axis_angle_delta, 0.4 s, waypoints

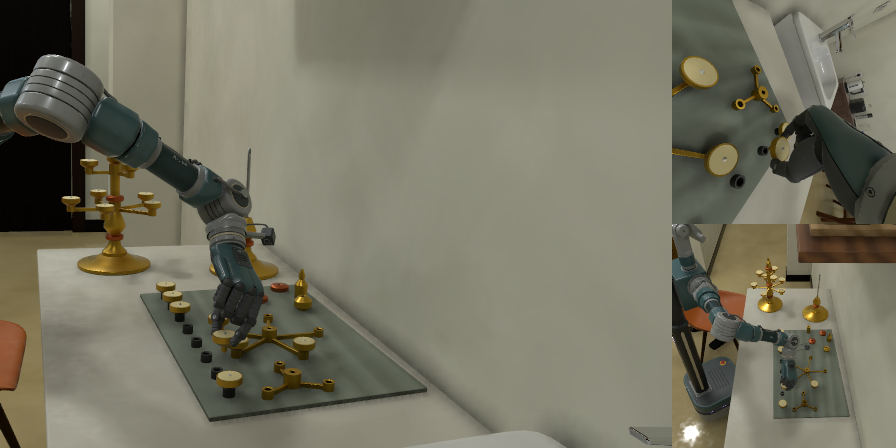R 209 -665 78, -36 8 -93, -21 -98 0, 21, tips 15 21 124, 15 70 125, 7 44 66, -10 41 58, -21 40 53. Base. Camera -601 -1403 495, 81 55 -20, 57 -82 7

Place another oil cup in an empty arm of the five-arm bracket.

position: 8.6 -0.1 2.0; rotation: 0.02 0.00 1.00 7.4; gripper: 0.7; thumb: 0.1 1.3 -0.2; index: 0.2 -1.4 -0.3; middle: 0.0 0.1 -0.3; ring: 0.0 0.1 -0.1; little: 0.0 0.1 -0.2
base: 0.0 0.0 0.0
